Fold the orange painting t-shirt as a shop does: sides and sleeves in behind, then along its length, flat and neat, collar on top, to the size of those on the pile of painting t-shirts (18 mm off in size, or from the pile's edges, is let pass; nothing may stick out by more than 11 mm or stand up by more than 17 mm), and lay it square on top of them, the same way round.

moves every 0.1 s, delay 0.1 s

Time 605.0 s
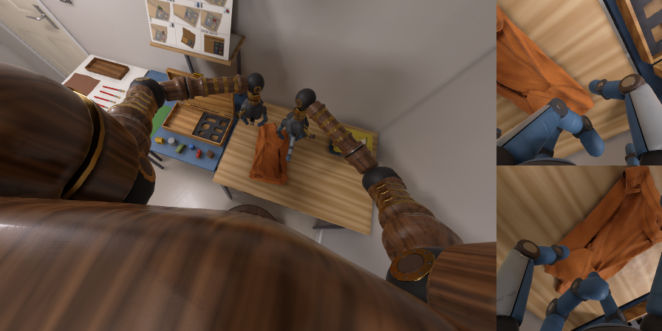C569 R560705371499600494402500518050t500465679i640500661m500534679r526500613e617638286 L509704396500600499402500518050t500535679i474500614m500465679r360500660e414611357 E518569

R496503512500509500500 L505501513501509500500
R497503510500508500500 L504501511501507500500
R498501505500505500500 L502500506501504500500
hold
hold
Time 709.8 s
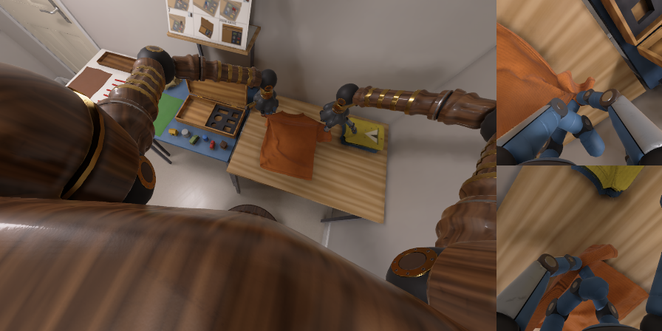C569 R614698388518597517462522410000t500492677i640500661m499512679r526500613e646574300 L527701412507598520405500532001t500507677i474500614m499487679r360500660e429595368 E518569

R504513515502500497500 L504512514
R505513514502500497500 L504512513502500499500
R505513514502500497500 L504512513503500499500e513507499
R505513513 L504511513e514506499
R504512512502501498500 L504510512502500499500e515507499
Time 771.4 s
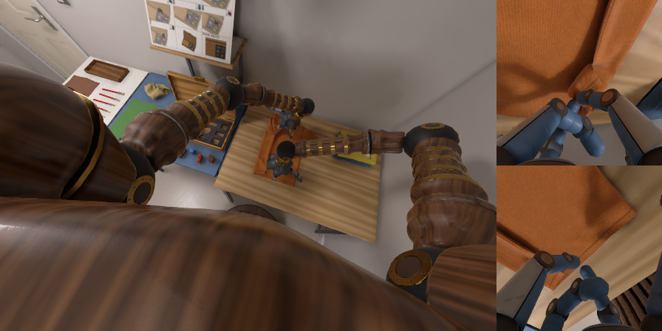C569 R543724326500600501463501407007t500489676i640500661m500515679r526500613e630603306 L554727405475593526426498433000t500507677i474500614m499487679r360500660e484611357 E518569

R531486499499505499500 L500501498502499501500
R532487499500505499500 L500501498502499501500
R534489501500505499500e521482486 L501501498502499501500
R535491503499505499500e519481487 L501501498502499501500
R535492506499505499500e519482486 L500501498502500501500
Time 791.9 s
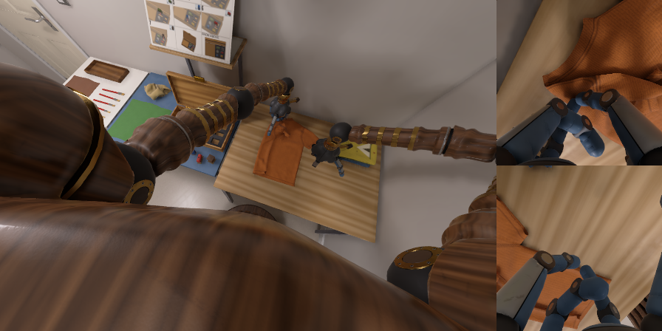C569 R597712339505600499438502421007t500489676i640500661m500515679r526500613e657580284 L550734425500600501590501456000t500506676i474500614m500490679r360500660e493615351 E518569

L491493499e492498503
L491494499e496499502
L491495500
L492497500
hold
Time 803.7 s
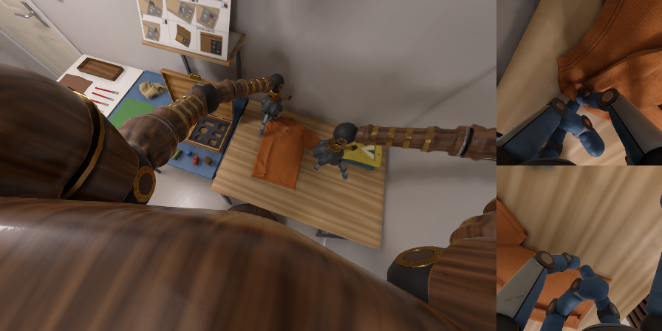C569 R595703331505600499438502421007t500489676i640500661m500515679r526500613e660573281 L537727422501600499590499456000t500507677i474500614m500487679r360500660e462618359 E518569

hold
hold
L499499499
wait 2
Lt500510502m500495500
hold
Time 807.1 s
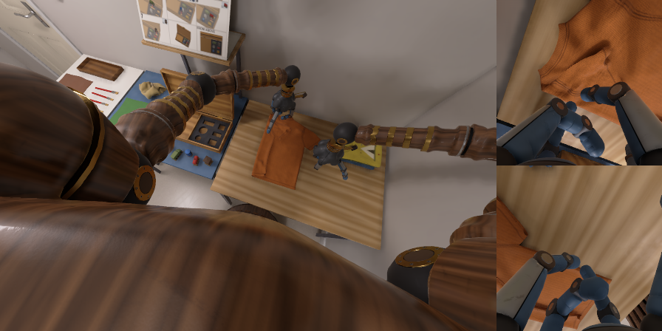C569 R595703331505600499438502421007t500489676i640500661m500515679r526500613e660573281 L550707410500600500584500445016t500516676i474500614m500480679r360500660e459611363 E518569

Rt500490501m500505500
Rt500492500m500505500
Rt500496499m500505500
Rt500500498m500505500
Rm500505500
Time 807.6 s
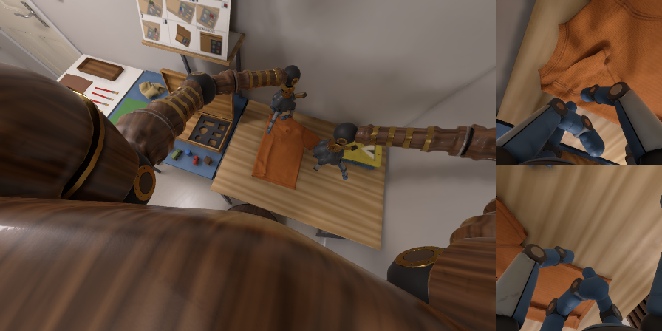C569 R595703331505600499438502421028t500475678i640500661m500522680r526500613e660573280 L550707410500600500584500445016t500516676i474500614m500480679r360500660e459611363 E518569

Rm500504499
hold
hold
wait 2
Lt500505500m500495500
hold
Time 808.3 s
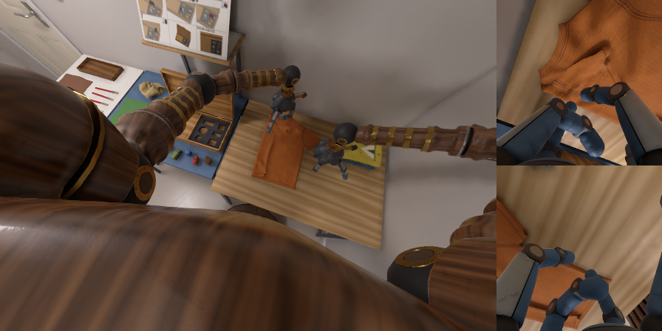C569 R595703331505600499438502421031t500476676i640500661m500527679r526500613e660573281 L550707410500600500584500445016t500516676i474500614m500480679r360500660e459611363 E518569

hold
Lt500501500
hold
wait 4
R493499498500499500500 L504499495500501500500
R487499496500498500500 L508499492500503500500
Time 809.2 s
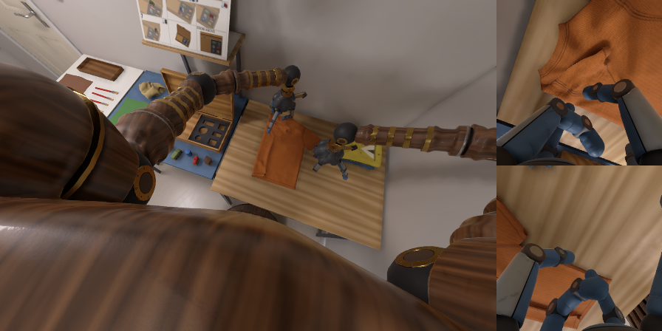C569 R595703331505600499438502421031t500476676i640500661m500527679r526500613e660573281 L550707410500600500584500445026t500521676i474500614m500476679r360500660e459611363 E518569

R483500495500497500500 L511499490500504500500
R481500495500496500500 L513499489500504500500
R479501494500496500500 L516499487500504500500
R478501493500496500500 L517499486500504499500
R476502493500495500500 L518499486500505499500e518497498
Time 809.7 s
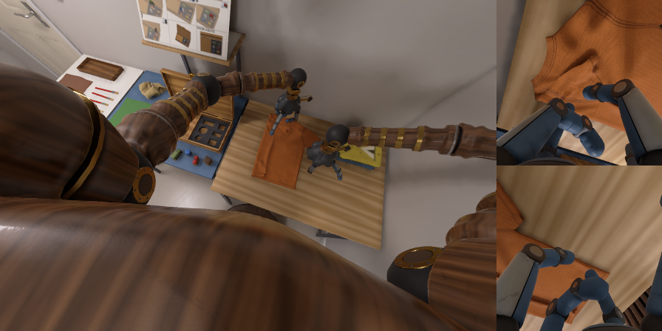C569 R587703329504600499443502418031t500476676i640500661m500527679r526500613e658575285 L557707405500600499580500440026t500521676i474500614m500476679r360500660e464611362 E518569

R475502493500495499500 L519499486500505500500
R473503492499495500500 L520498485501506500500
R473503492499494500500 L521499484500506500500
R474503492500494500500 L521499484500506500500
R473504492500495500500 L521500485500505499500
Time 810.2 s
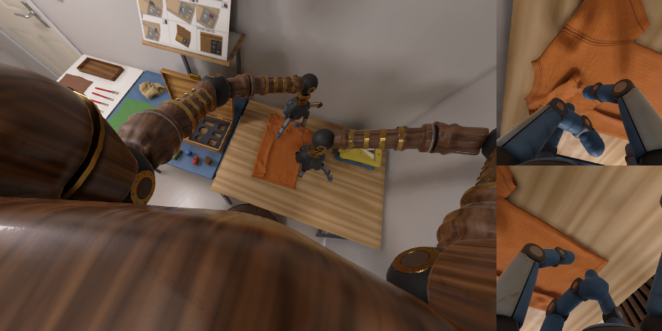C569 R573705325505600498452501413031t500476676i640500661m500527679r526500613e651580292 L569707397500600499573500432026t500521676i474500614m500476679r360500660e473611361 E518569

R474506492500495500500 L520501485500505499500e522497495
R476507493500495500500 L520502486500506500500
R477508493500495500500 L519503488501506500500
R479508493500495500500 L518504488501505499500
R480508494500496500500 L516504489500504499500
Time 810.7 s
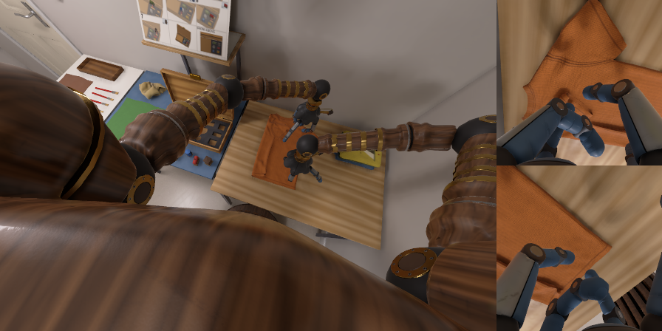C569 R560709322505600499460501408031t500476676i640500661m500527679r526500613e644587300 L580708390500600500566500424026t500521676i474500614m500476679r360500660e485610358 E518569

R482508495500497500500 L513504490500504500500
R485507495500497500500 L512503491500503500500
R487505495500497500500 L510502492500502499500
R492502497 L505501495
R497500499 L500500498501501500500
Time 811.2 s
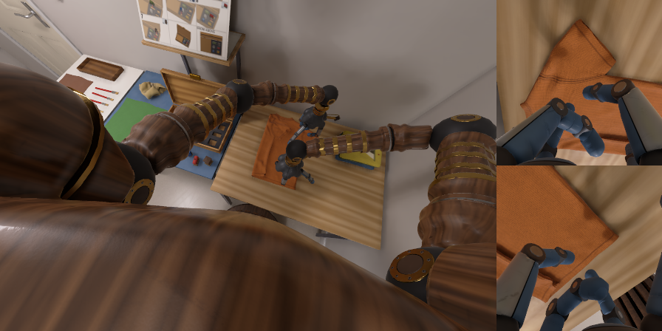C569 R551713319505600499467501406031t500476676i640500661m500527679r526500613e637592304 L589711385500600499561499420026t500521676i474500614m500476679r360500660e493611354 E518569

hold
hold
B500499500
B500491500
B500478500
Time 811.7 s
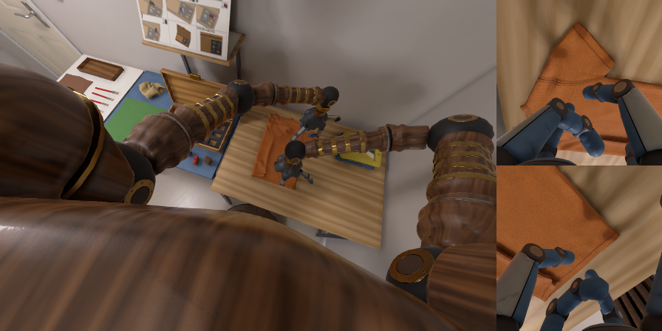C569 R551713319505600499467501406031t500477676i640500661m500527679r526500613e637593304 L589711384500600500560500420026t500521676i474500614m500476679r360500660e493611353 E518569

B500467501
B500463501
B500467500
B500479499
hold
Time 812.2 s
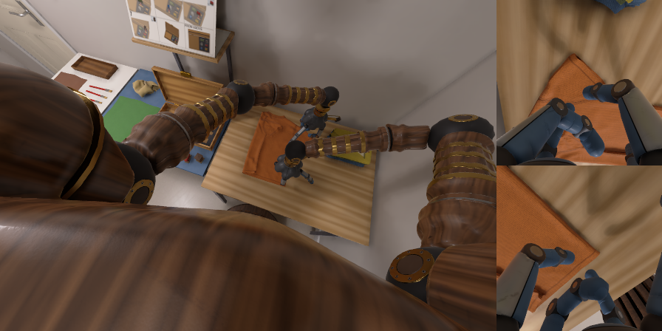C569 R550713319505600499467501406031t500476676i640500661m500527679r526500613e635593305 L588711385500600500560500420026t500521676i474500614m500476679r360500660e492611354 E518569

hold
hold
hold
L503499497500500500500
hold
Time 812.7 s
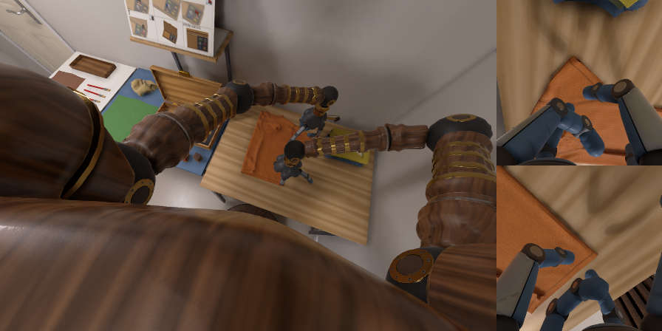C569 R552713319506600499467501406031t500476676i640500661m500527679r526500613e638593304 L590711384500600500560500420026t500521676i474500614m500476679r360500660e495611353 E518569

hold
hold
L497499500
hold
R499501499 L499501499
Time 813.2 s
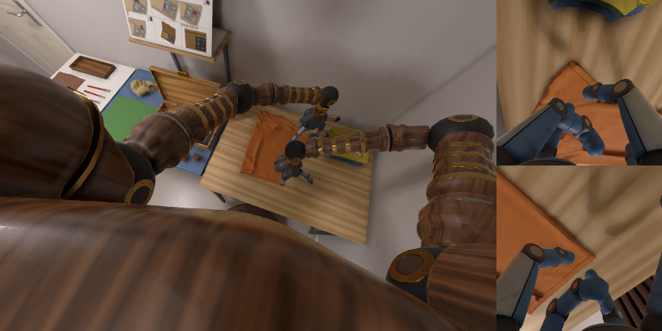C569 R551713319505600499467501406031t500477676i640500661m500527679r526500613e636593305 L589711385500600500560500420026t500521676i474500614m500476679r360500660e493611354 E518569

R500505499 L500505498
R499509499 L499510498
R498511499 L499513498
R497512499 L499514499
R497513498 L499515499
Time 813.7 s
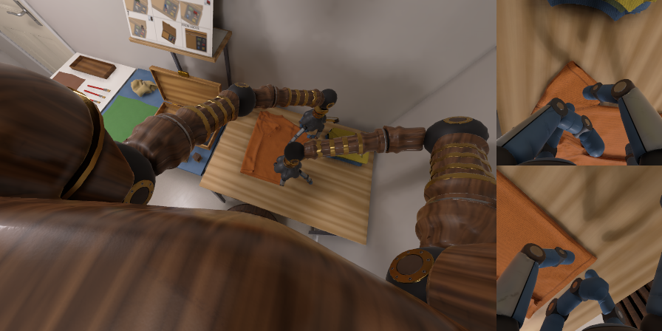C569 R551717319505600499467501406031t500476676i640500661m500527679r526500613e636595304 L589715384500600500560500420026t500521676i474500614m500476679r360500660e494613352 E518569

R497512499 L498515499
R498510500500500500500 L498512498
R498507499 L499507499
hold
hold
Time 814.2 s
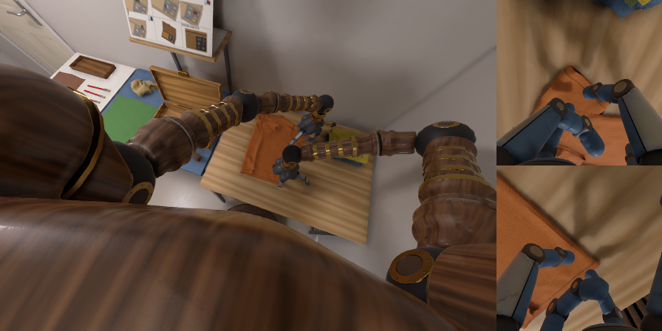C569 R550723319505600498467500406031t500476676i640500661m500527679r526500613e634599304 L589723384500600500560500420026t500521676i474500614m500476679r360500660e498615348 E518569

L498499499
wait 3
L499498498
R500499499
L499499499
hold
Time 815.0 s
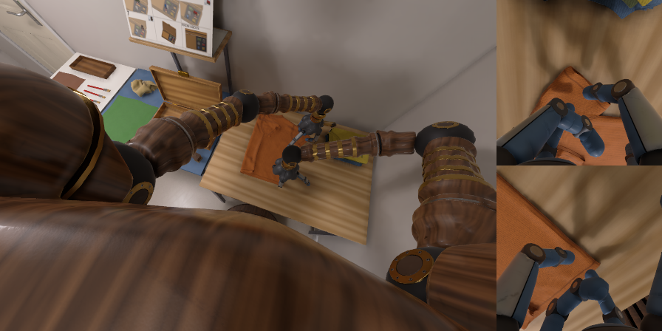C569 R550723319505600499467500406031t500477676i640500661m500527679r526500613e634599304 L589723384500600500560500420026t500521676i474500614m500476679r360500660e497616348 E518569

hold
R499500500
R499505500 L498505500
R499509499 L497511501
R499504499 L497510500
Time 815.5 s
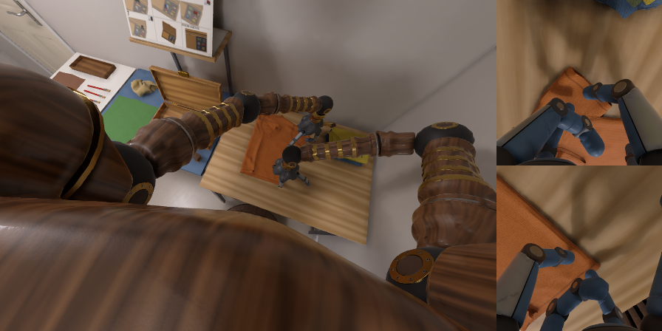C569 R551725319505600498467500406031t500476676i640500661m500527679r526500613e634600304 L589725384500600500560500420026t500521676i474500614m500476679r360500660e498616347 E518569

R499498499 L498505499
R499498499 L499502499
R499500499 L499501499
R499501499 L498501499
R499502499 L498502499
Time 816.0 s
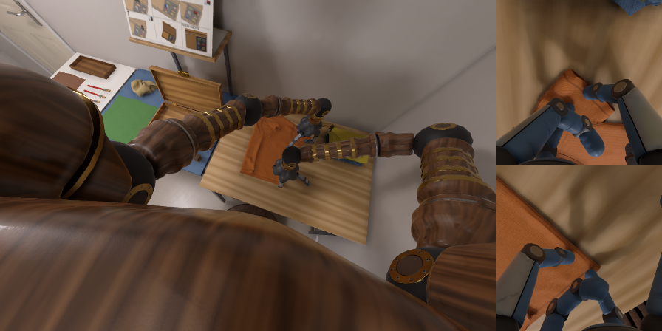C569 R551725319505600499467500406031t500476676i640500661m500527679r526500613e634600304 L589728385500600500560500420026t500521676i474500614m500476678r360500660e500617345 E518569

R499502500 L498502499
R499501500 L499502498
R499501499
R499502499
hold
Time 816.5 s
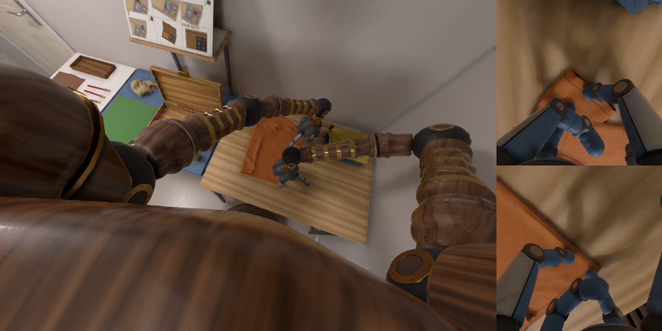C569 R551726319505600499467500406031t500477676i640500661m500527679r526500613e633601304 L589728385500600500560500420024t500521676i474500614m500477677r360500660e501617345 E518569

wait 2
Lt500495503m500505500
hold
Lt500495503m500505500
Lt500492499m500505500
Lt500489497m500505500
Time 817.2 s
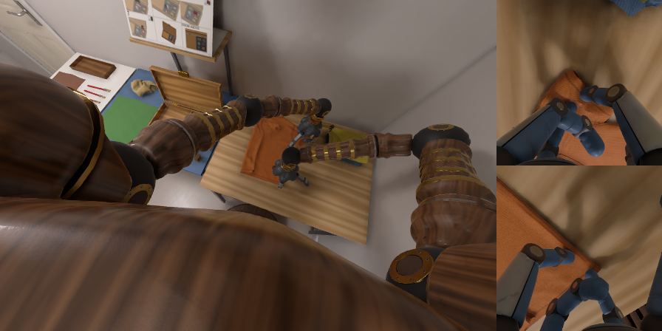C569 R551727319505600499467500406031t500477676i640500661m500527679r526500613e633601304 L589728385500600500560500420014t500514678i474500614m500481678r360500660e501617345 E518569

Lm500505500
Lt500495498m500505500
Lm500505499
Lm500505499
Lm500506499
hold
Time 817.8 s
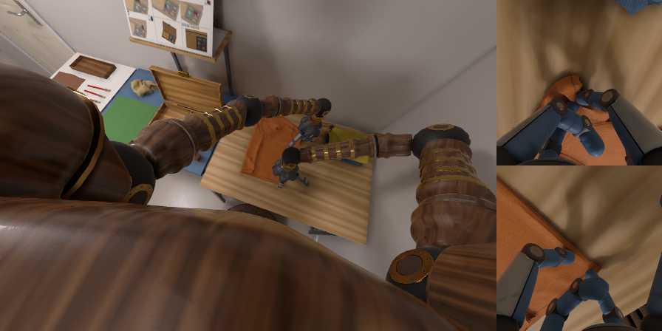C569 R551727319505600499467500406031t500477676i640500661m500527679r526500613e633601304 L589728385500600500560500420000t500507677i474500614m500487678r360500660e501617345 E518569

Lm500507498
Rt500505503m500495500
hold
Rt500505503m500495500
Rt500507500m500495500
Rt500510498m500495500
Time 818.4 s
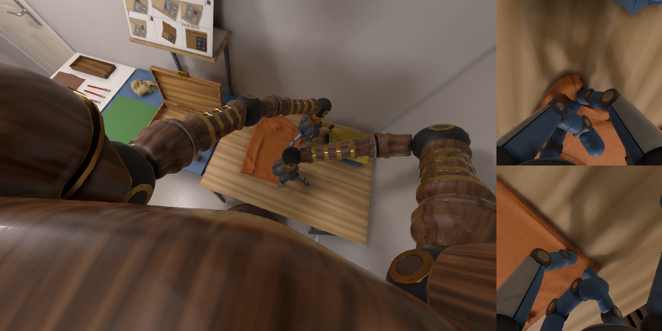C569 R551727319505600499467500406021t500482680i640500661m500523679r526500613e633601304 L589728385500600500560500420000t500508678i474500614m500489678r360500660e501617345 E518569

Rt500512496m500495500
Rt500510496m500495500
Rm500495500
Rt500503498m500495499
Rm500494498
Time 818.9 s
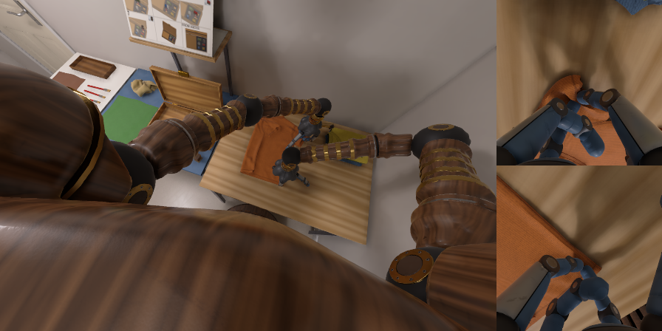C569 R551727319505600499467500406000t500496675i640500661m500515679r526500613e633601304 L589728385500600500560500420000t500508678i474500614m500489678r360500660e501617345 E518569

Rm500493498
Rm500493498
Rm500493497
L499502497
R500500500499500499500m500494497 L500498495499498499500
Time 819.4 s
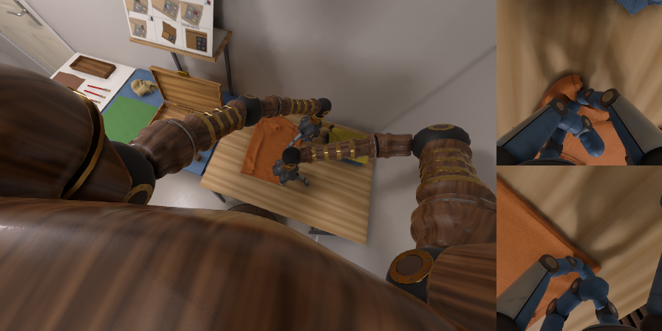C569 R551727319505600499467500406000t500495675i640500661m500511679r526500613e633601304 L589728385500600500560500420000t500508678i474500614m500489678r360500660e501617345 E518569

R500500500499500498500 L500493494499497498500
R499498499499500498500 L498489496499497498500
R498496499499500497500 L497486499499496498500
R498495499499500497500 L496486500499495497500
R498495499499500497500 L495486500499495497500
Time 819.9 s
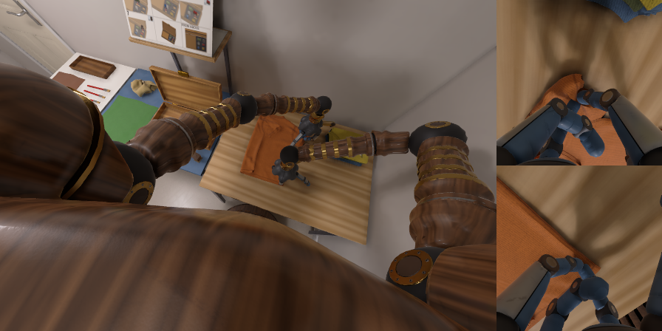C569 R551726319509600497467500406000t500495675i640500661m500511679r526500613e631601305 L589724384503600499565497424000t500508678i474500614m500488679r360500660e496617348 E518569

R498496500499500497500 L495486500499495498500
R498496500499500496500 L494486501499495498500
R497495500499500496500 L492486502499494497500
R496494501499500496500 L491485501499494497500e483498508
R496495501499500496500 L490485502499494497500
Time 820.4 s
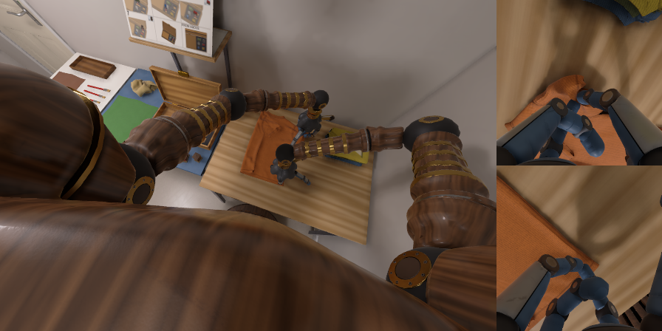C569 R550723319515599495467500406000t500495675i640500661m500511679r526500613e627600309 L586716384508600498572493431000t500508678i474500614m500489679r360500660e486618352 E518569

R497495500499500496500 L488485503499494497500
R497495500498500496500 L486485503499493497500
R496495500498500496500 L487486503499494497500
R497497500499500497500 L492492501499496498500
L496497500
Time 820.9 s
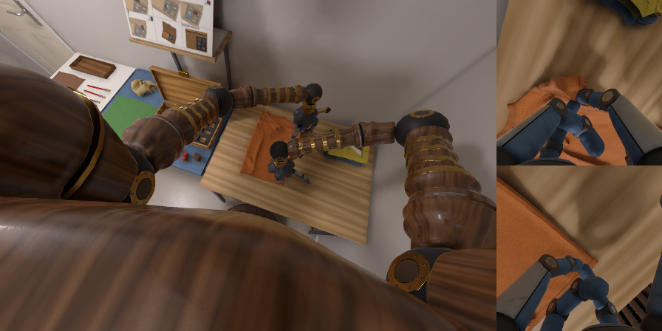C569 R549721319522597492467500406000t500495675i640500661m500511679r526500613e622599313 L581709386514599498579488440000t500508678i474500614m500488679r360500660e474619356 E518569

hold
hold
hold
hold
hold
Rt500490503m500505501
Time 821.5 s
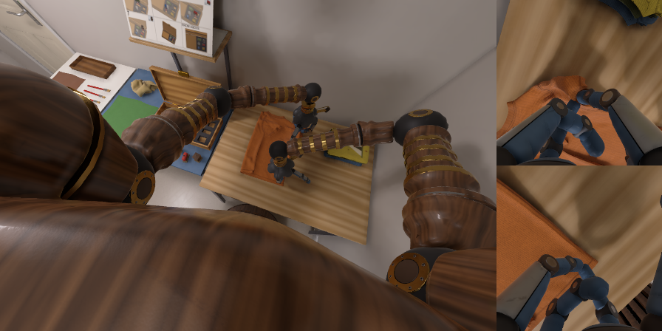C569 R549721319522597492467500406000t500495675i640500661m500511679r526500613e621599314 L581709386514599498580487441000t500508678i474500614m500488679r360500660e473619356 E518569

hold
Rt500490502m500505500
Rt500490502m500505501
Rt500490501m500505500
Rt500490501m500505500
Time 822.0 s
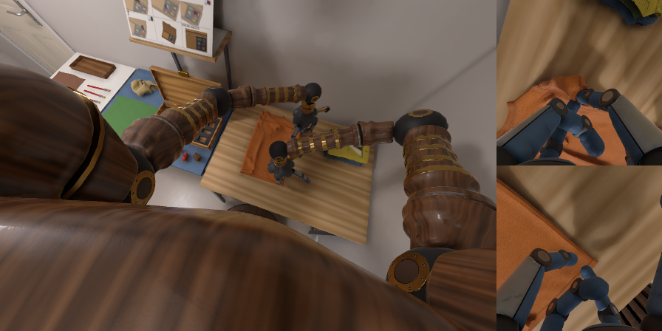C569 R549721319522597492467500406017t500481679i640500661m500517679r526500613e621599314 L581709386514599498580487441000t500508678i474500614m500488679r360500660e473619356 E518569

Rm500505500
Rt500499498m500505500
Rt500502497m500505500
Rt500503498m500505500
Rm500504500
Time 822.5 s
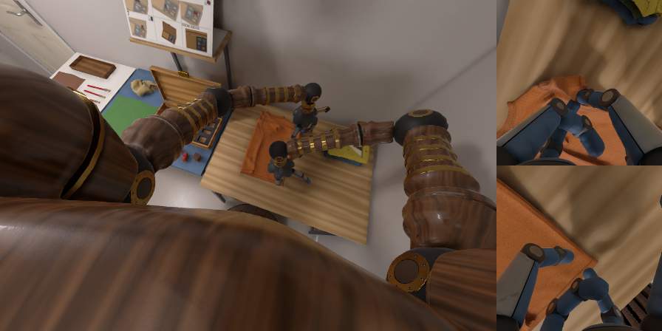C569 R549721319522597492467500406029t500475677i640500661m500524679r526500613e622599314 L581709386514599498580487441000t500508678i474500614m500488679r360500660e473619356 E518569

hold
hold
R500503499501500503500
R501506499502500506500
R503508498503500508500
